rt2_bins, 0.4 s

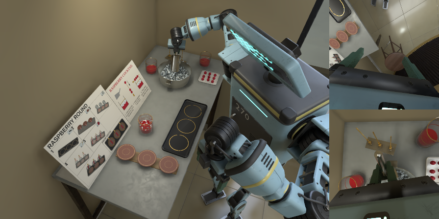R 44 -775 1009, -26 -40 -88, -84 55 0, 15. L 440 180 1248, 0 0 -100, 1 100 0, 110. Base. Camera 748 464 1970, -30 -61 -74, -90 44 1

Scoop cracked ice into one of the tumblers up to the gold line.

0 131 132 115 128 129 128 255 128 128 128 128 128 128 0 128 128 128
